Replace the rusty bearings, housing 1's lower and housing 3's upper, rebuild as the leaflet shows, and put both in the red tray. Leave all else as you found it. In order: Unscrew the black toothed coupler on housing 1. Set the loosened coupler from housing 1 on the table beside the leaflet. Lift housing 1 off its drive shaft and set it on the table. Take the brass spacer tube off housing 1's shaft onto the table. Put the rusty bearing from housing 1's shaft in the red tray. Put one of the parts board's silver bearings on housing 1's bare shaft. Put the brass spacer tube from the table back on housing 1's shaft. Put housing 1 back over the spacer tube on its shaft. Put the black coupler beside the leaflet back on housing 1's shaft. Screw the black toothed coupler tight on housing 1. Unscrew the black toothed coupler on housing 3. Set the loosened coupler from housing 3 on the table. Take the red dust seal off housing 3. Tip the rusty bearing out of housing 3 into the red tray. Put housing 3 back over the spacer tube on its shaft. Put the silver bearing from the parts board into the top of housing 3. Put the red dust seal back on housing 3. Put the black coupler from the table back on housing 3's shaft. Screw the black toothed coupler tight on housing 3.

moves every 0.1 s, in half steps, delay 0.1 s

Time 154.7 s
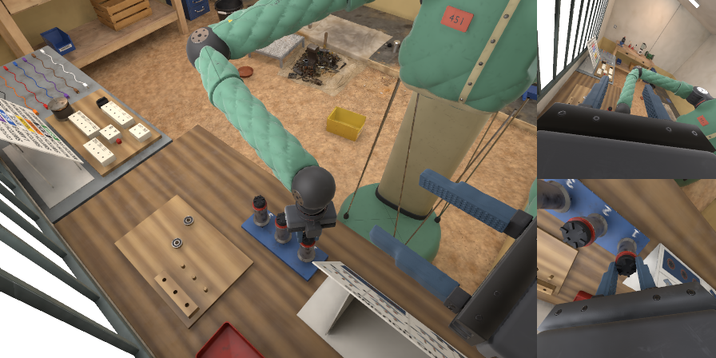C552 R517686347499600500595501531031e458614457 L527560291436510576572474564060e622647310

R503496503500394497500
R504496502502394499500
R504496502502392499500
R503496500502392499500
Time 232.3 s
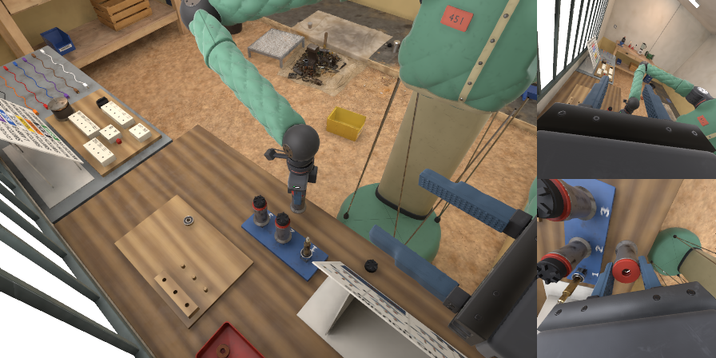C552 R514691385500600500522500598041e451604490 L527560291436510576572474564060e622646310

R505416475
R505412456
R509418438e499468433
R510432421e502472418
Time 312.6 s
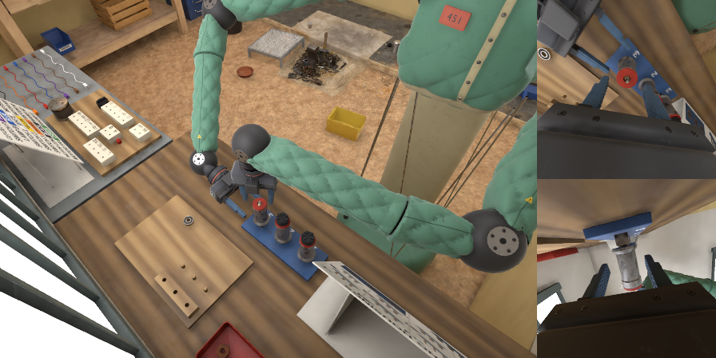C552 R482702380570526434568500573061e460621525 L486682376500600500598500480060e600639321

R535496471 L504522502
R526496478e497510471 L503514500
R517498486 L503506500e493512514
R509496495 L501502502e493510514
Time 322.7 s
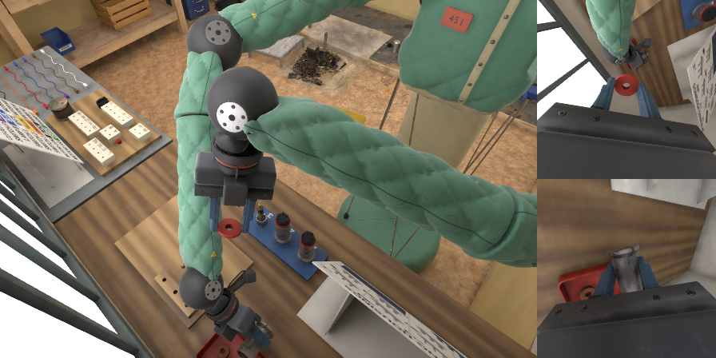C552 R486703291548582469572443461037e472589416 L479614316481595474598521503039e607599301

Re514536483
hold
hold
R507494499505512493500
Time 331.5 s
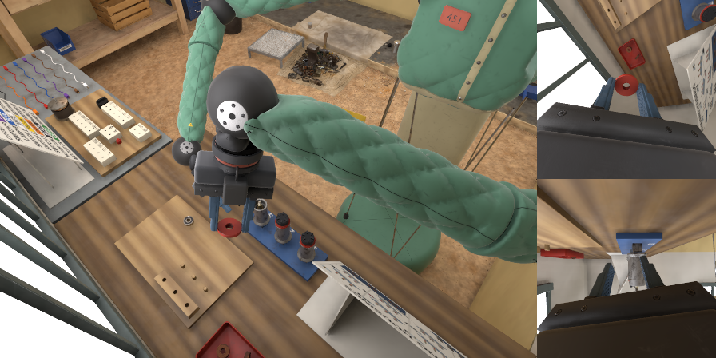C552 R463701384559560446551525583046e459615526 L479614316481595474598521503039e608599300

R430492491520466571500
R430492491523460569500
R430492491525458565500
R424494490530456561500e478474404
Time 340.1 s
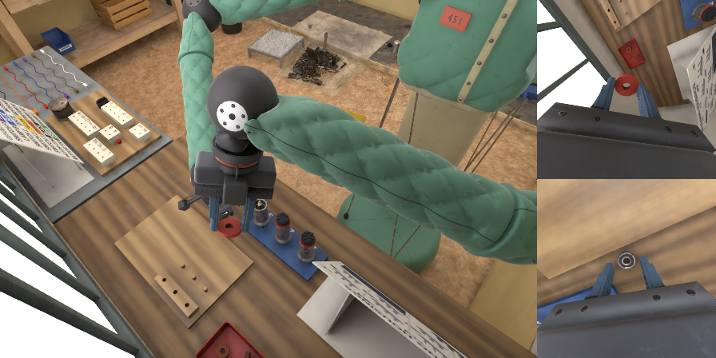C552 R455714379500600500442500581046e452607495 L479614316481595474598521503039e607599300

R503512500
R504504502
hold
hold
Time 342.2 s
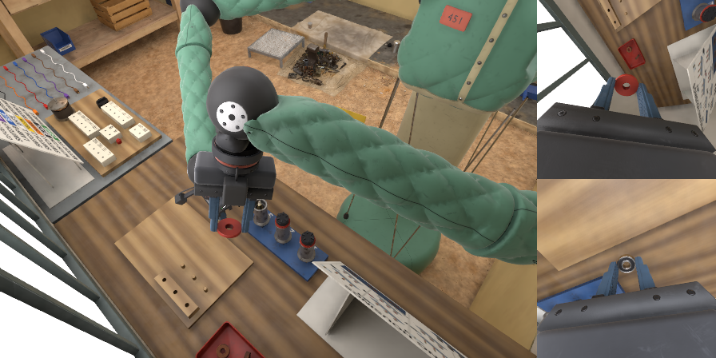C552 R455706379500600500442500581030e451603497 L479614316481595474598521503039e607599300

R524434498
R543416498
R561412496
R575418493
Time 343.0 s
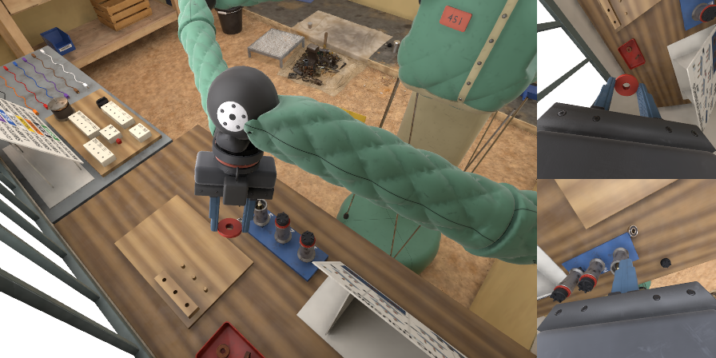C552 R479677377500600500442500581000e450594497 L479614316481595474598521503039e607599300

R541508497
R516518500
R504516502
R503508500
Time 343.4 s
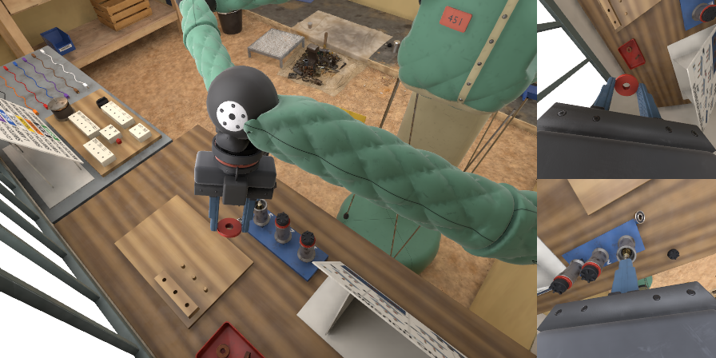C552 R486680376500600500442500581000e450595494 L479614316481595474598521503039e607599300

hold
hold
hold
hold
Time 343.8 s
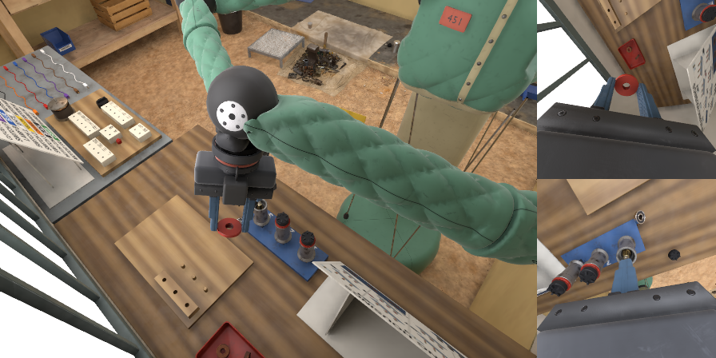C552 R486681376500600500442500581000e450596494 L479614316481595474598521503039e607599300

hold
hold
R485490507497514497540
R465486514494530492540
R444496520490550485540
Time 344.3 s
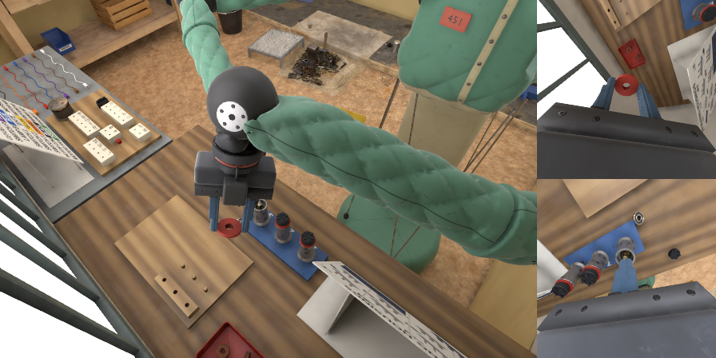C552 R482679377503600498451503587006e450596499 L479614316481595474598521503039e607599300

R437510524489564481540
R440524521491572476500e508516550
R447534515491572474500e508516538
R461546509493572470500
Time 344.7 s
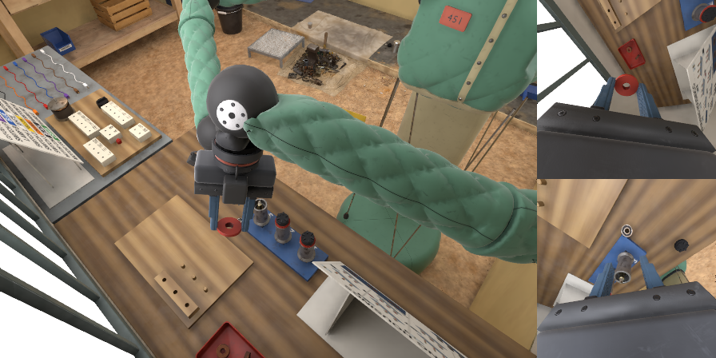C552 R469685382516598486502514599046e452598512 L479614317481595474598521503039e607599300

R475556505496570467500
R487566500499568467500
R495574497500566466500
R502570496501552470500
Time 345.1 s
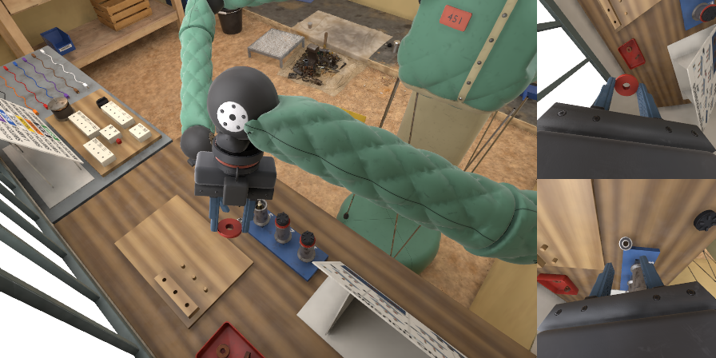C552 R464699382530592473553508584046e454605516 L479614316481595474598521503039e608599300

R506562495502540477500
R509542492501522489500
R511522494500506497500
R509508495
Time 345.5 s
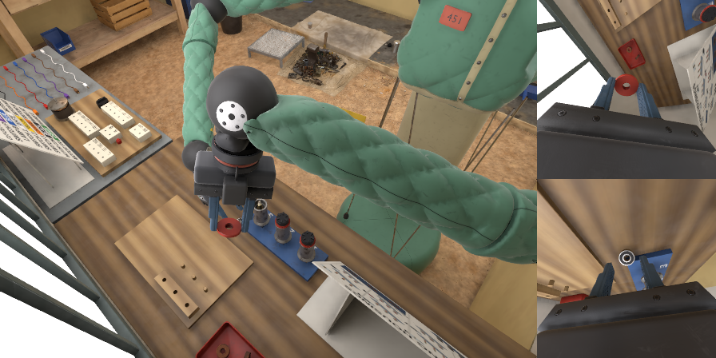C552 R465709380534588468569500573046e455610515 L479614316481595474598521503039e608599300

R506502498
hold
hold
hold
R506506498495500494500
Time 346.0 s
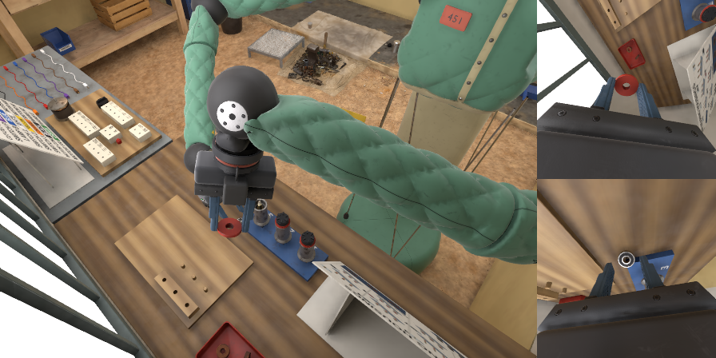C552 R466711380534588468568500573046e455611514 L479614316481595474598521503039e607599300

R511516494490500491500e503522485
R512518493492500494500
R511514491
R511512494
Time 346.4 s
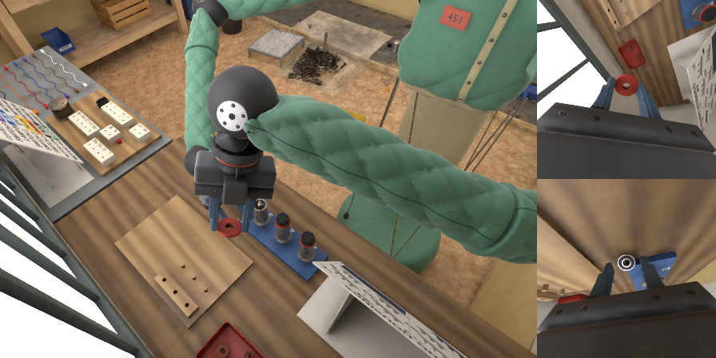C552 R467714379538585464568500573046e455613514 L479614316481595474598521503039e608599300

R507506496500500500500
hold
R503498500
R503496500500500500460
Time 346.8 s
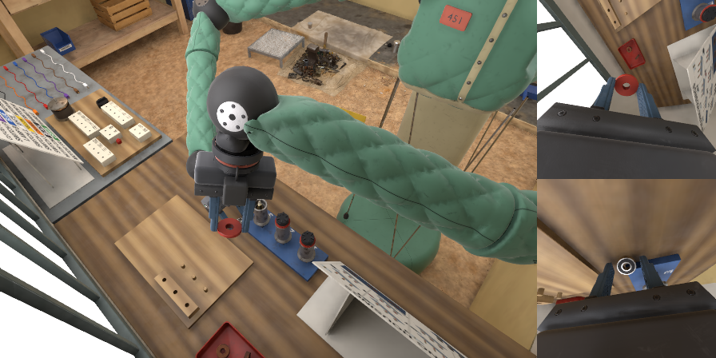C552 R468716378539585464568500573046e456615513 L479614316481595474598521503039e608599300

R503496500500500500460
R503496500500500500460
R503496500500500500469
R503494500
R500484503
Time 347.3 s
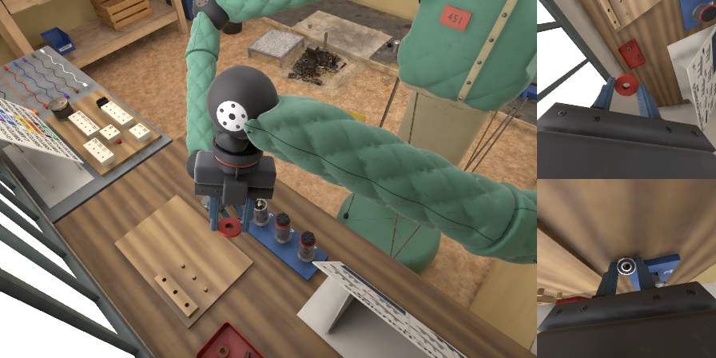C552 R468716378539585464568500573031e456615513 L479614316481595474598521503039e608599300

R497470505
R495458507
R495456509
R498472507
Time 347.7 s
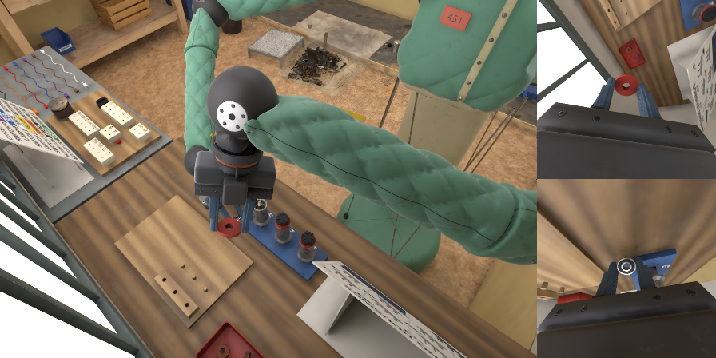C552 R467711379539585464568500573031e455612515 L479614316481595474598521503039e608599300

hold
R503496500
hold
hold
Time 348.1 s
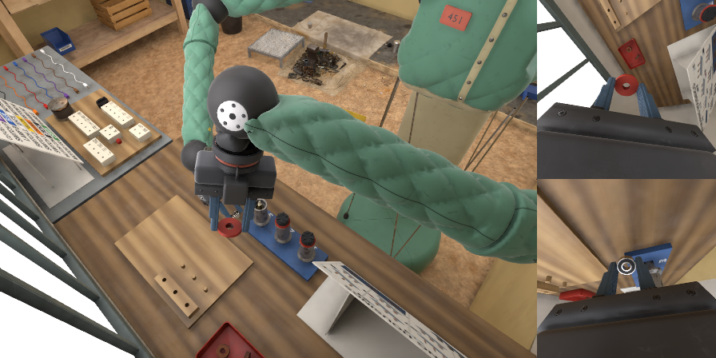C552 R466708380539585464568500573031e455611516 L479614316481595474598521503039e608599300

hold
R501480502503500503500
R501462502506500508500
R506434501512500514500
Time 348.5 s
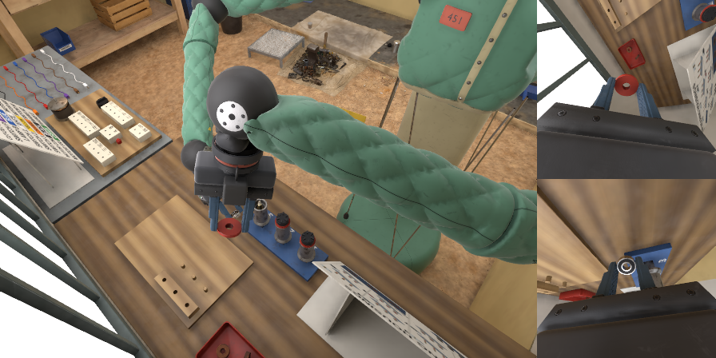C552 R466707380538585464568500573031e455610516 L479614316481595474598521503039e608599300

R513412503519500520500e487458475
R520400499526500528500e484450462
R533404496528500531500
R555418491530500530500
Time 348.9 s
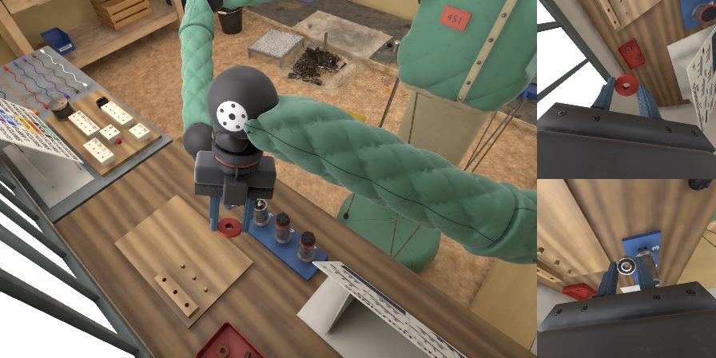C552 R469687380522595478568501573031e452598512 L479614316481595474598521503039e608599300

R571438488529500528500
R575466484525500524500
R568494485518500519500
R545514491512500511500
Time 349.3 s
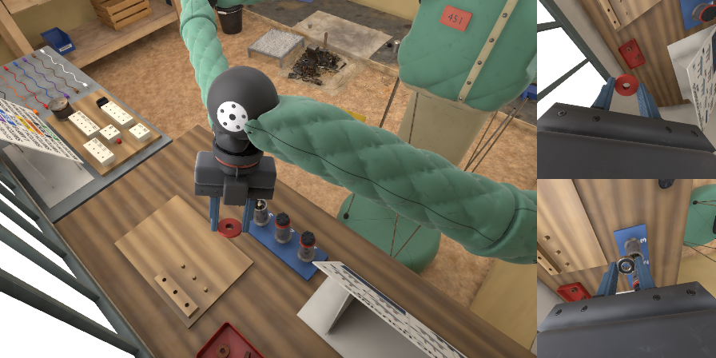C552 R483677377503600497569500573031e450596497 L479614316481595474598521503039e607599300

R516518497
R503512503
R504506502
hold
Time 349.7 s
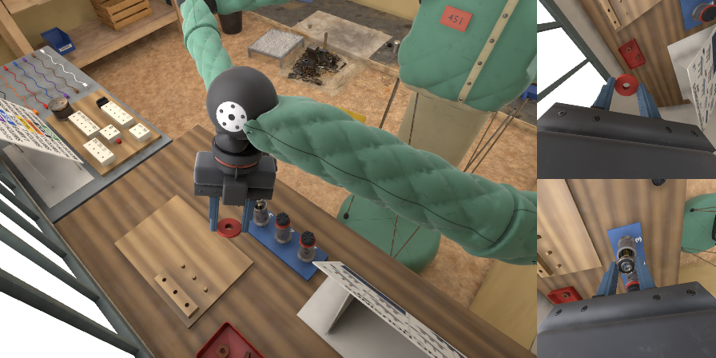C552 R486681376500600500569500573031e450597495 L479614316481595474598521503039e607599300

R504498499
hold
hold
hold
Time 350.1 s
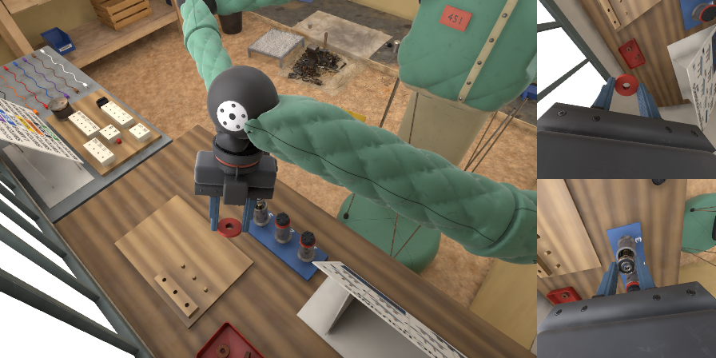C552 R486681376500600500569500573031e450597494 L479614316481595474598521503039e607599300

hold
R503508500e500504487
R503520500e500506484
R503524500
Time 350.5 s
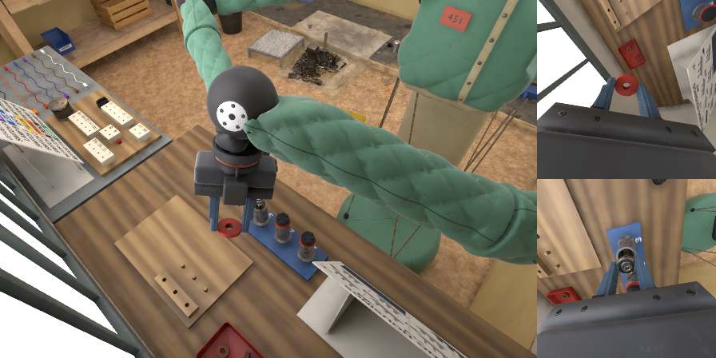C552 R486682376500600500569500573031e450597494 L479614316481595474598521503039e607599300

R503522500
R503518500
R503510500
hold
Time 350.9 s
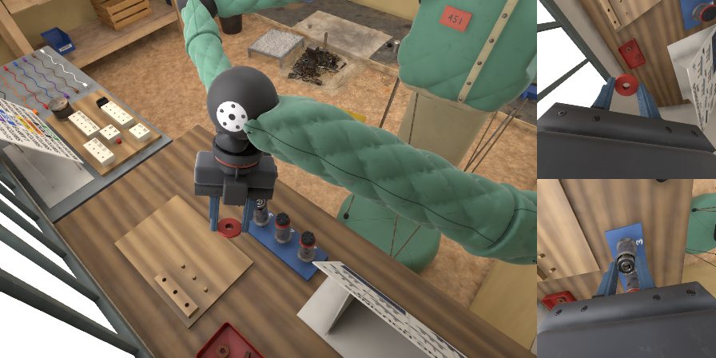C552 R486688376500600500569500573031e451599493 L479614316481595474598521503039e607599300

R503498500
hold
hold
R503496500500498500515
R503496500500498500509
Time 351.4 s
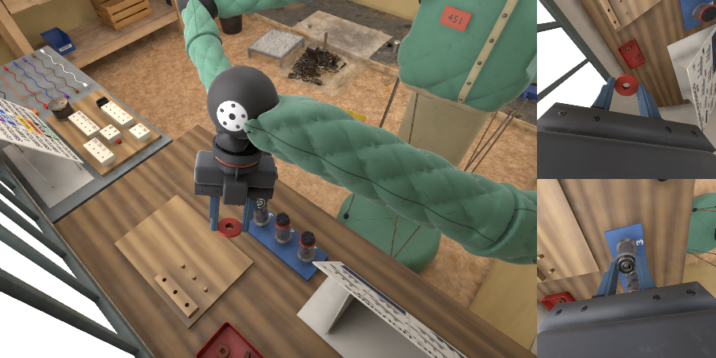C552 R486688376500600500568500573031e451599493 L479614316481595474598521503039e607599300

hold
hold
R503486500 L503506510500502500500
R503464500 L505522527503504500500
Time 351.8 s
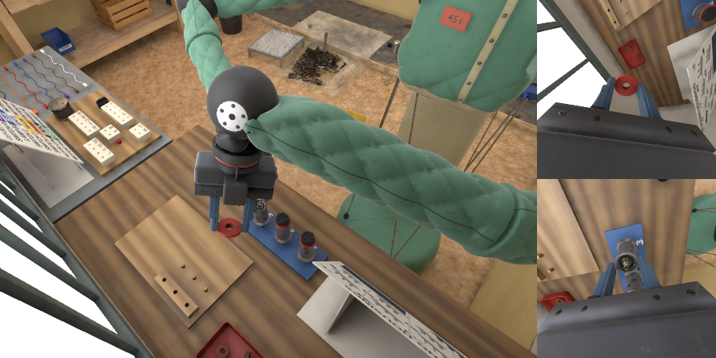C552 R486688376500600500568500573040e451599493 L479614317481595474598521503039e607599300

R501454520500486500506 L506544547506508498500
R497464552500458500500 L507562565509510495500
R494486578500436500500 L510572578509510492500
R494508583500426500500 L511574582509510492500
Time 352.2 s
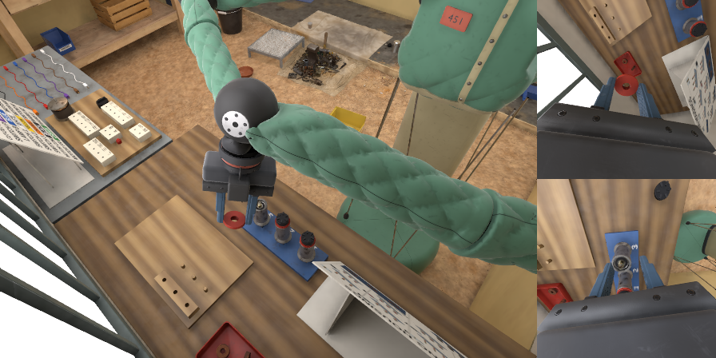C552 R485681383500600500552500586046e450596499 L480625328481596480598518498039e606605302

R494522578501422502500e506492560 L512576581511510491500
R493528570501422502500e508496550 L513576578509510490500
R494530565500422500500e510498549 L514574577509510490500
R497534565502422499500 L514572577508510491500
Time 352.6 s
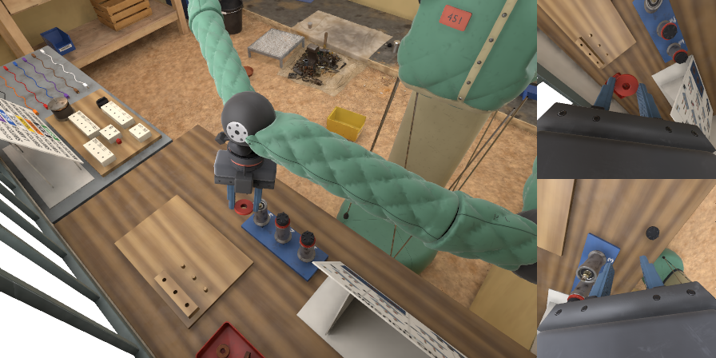C552 R483687401500600499489501599046e453593518 L482644347488599488599511491039e603618308

R497542568501420502500 L515574581508510491500
R495552566501420502500 L515572581509508490500
R496558555500430500500 L514572579509508490500
R498560533500448500500 L513572578508510491500
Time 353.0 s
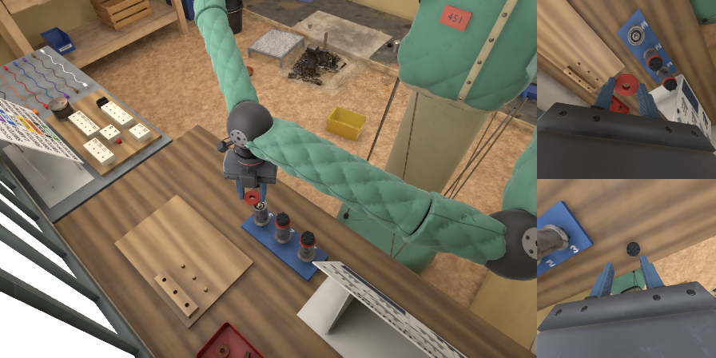C552 R481697414500600500441500581046e455594527 L484659362494600495599505485039e601626313

R501552517500466500500e497510487 L514574567508508491500
R502534506e496508483 L511570548506504495500
R503516500501496502500 L510560528503502497500
R504506499 L507538512502502499500
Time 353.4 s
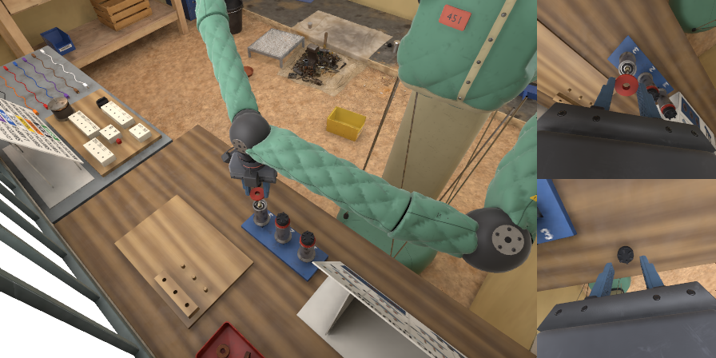C552 R481707417500600500425500566046e456597528 L486676376500600500598500480039e599637320

R503500500 L504522505
L503510500
L503502500
R503498500 L503500500
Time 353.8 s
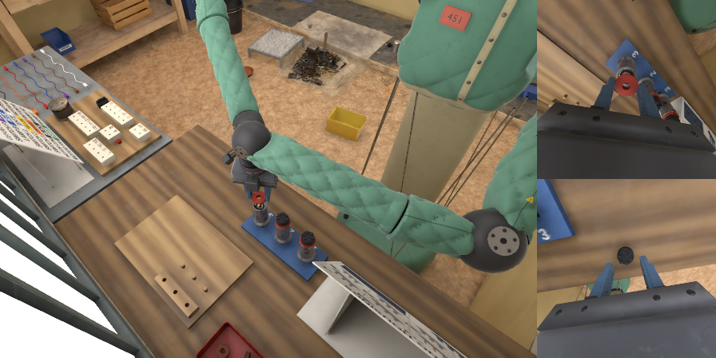C552 R481708417500600500425500566046e455597528 L486680376500600500598500480039e599639321

hold
hold
hold
R503496500 L503510500
L503524500
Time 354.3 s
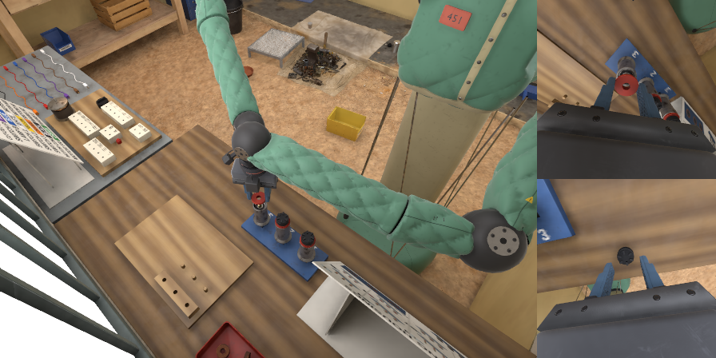C552 R481708417500600500425500566046e455597527 L486681376500600500598500480039e599639321

L501526502
R503500500 L501520502
R504514499 L503512500500500503500
R505530496499500498500 L504510499
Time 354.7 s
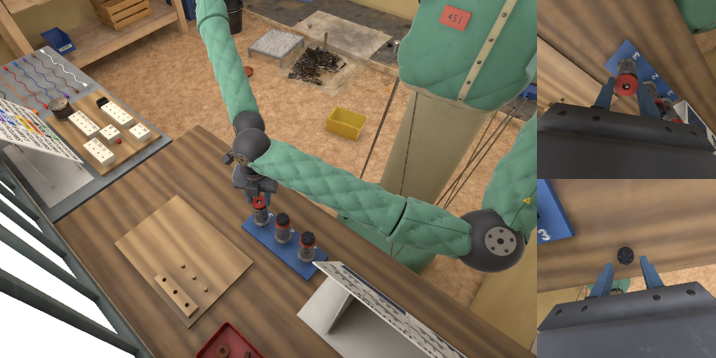C552 R481708417500600500425500566046e455597527 L486686376500600500598500480039e600641322

R503536497 L504510499
R503530500 L503508500
R503522500 L501508502
R503514500 L501510502
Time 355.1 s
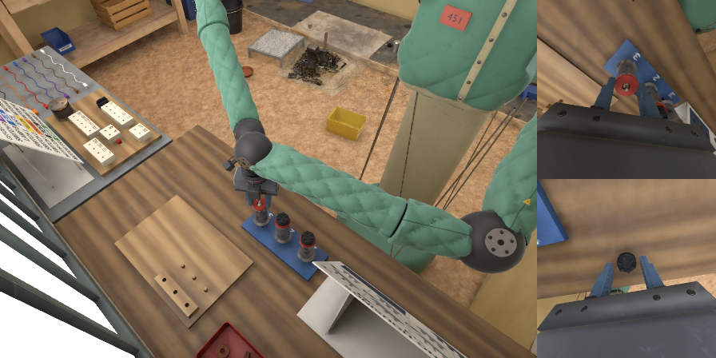C552 R481716417500600500425501566046e455600524 L486688376500600500598500480039e600642322

R503506500
L503510500
hold
R501496502500502500460
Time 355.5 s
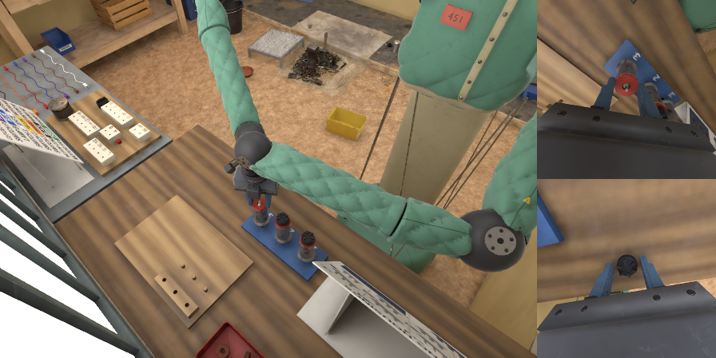C552 R481718417500600500425501566046e455601524 L486688376500600500598500480039e600642322

R501496502500502500460
R503496500500500500460
R503496500501498502460
hold
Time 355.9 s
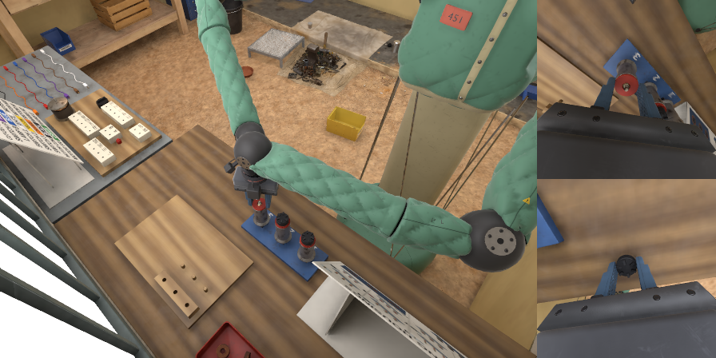C552 R481718417501600500426501567032e455601524 L486688376500600500598500480039e600642322

R503496500500500500500
hold
L503504500
L503498500
L503492500
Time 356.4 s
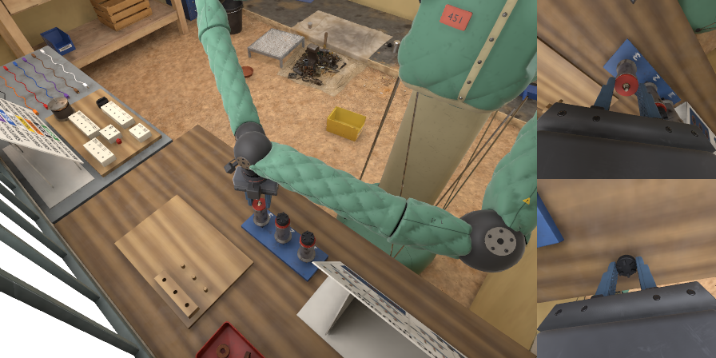C552 R481718417500600500425500567032e455601524 L486688376500600500598500480039e600642322

L503486500
L504484502
L504486502
hold
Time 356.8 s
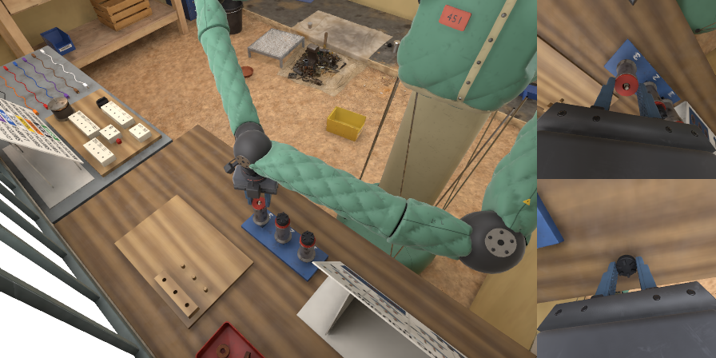C552 R481718417500600500425500567032e455601524 L486686376499600500598501480039e600641322

R503498500
hold
hold
L503494500
hold
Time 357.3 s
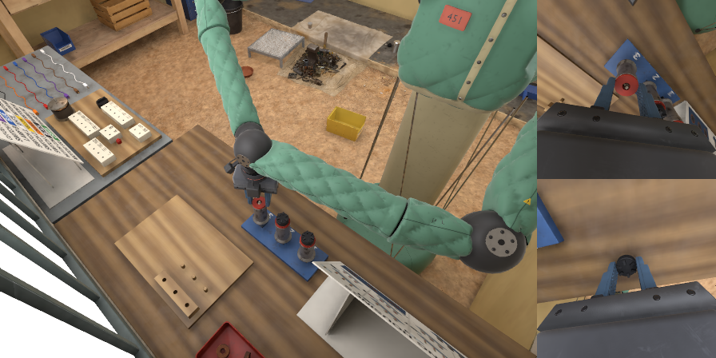C552 R481718417500600500425500567032e455601524 L486686376499600500598501480039e600641322

hold
hold
L503502500
L503508500
L503508500
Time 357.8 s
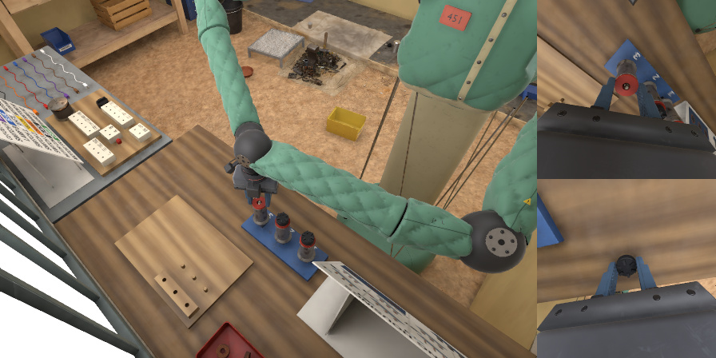C552 R481718417500600500425500567032e455601524 L486687376499600500598501480039e600641322

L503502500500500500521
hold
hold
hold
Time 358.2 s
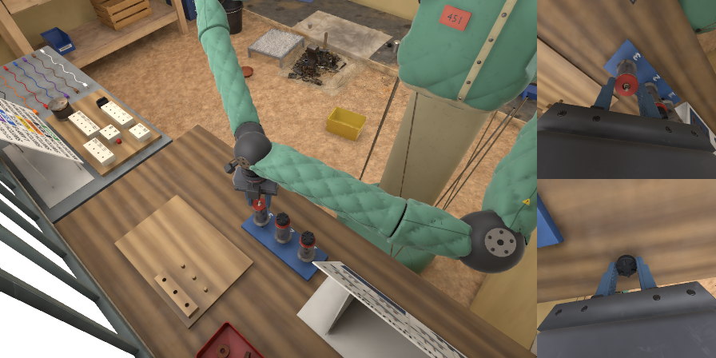C552 R481718417500600500425500567032e455601524 L486688376500600500598500480059e601642322

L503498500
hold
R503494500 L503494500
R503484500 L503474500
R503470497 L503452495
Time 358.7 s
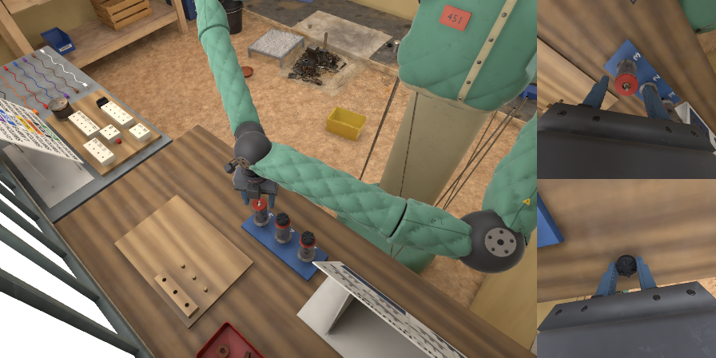C552 R481717417500600500425500567032e455601524 L486687376500600500598500480060e601642322

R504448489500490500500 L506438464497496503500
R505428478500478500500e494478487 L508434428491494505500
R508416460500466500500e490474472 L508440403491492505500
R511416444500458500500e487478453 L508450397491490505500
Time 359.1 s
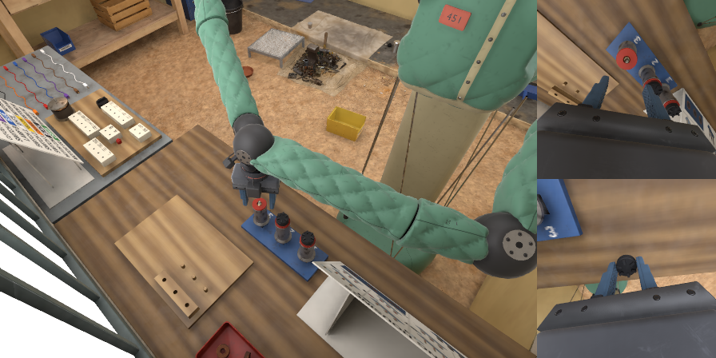C552 R482703412500600499416501555033e454596524 L487673363497600495599502484060e604634314

R510422434501454502500e484478443 L504456395491488505500
R509430430501452502500 L498456398491488505500
R510432427500450500500 L492454400489488506500e506470482
R511432423500450500500 L489450400488486505500
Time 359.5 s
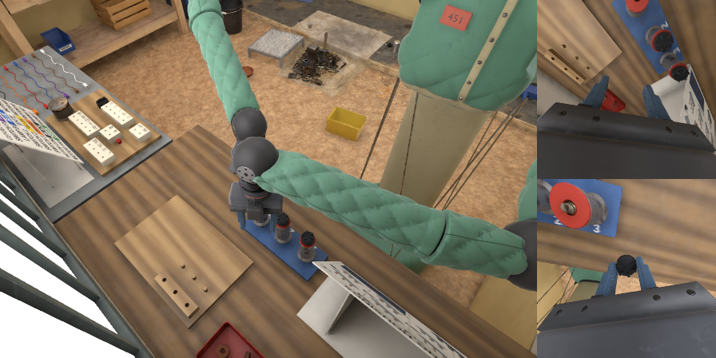C552 R483690399500600500403500526032e452592515 L486666343494599489600505491060e608628309

R513438422500456500500 L493444410488486502500
R512446420498460501500 L499438415492486499500
R511470431498468501500 L507450440496490498500
R511496447500478500500 L509464467499494498500
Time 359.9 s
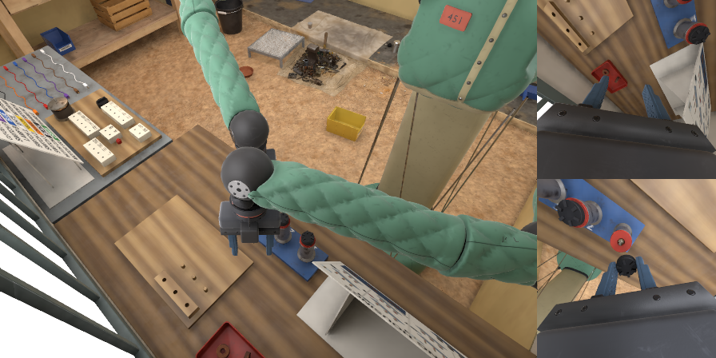C552 R485678382500600500400500494032e450588500 L485654323495598482600505501060e610619304

R507512471500488500500 L505480488499496498500
R502516493
R503512503e500504487
R503504503
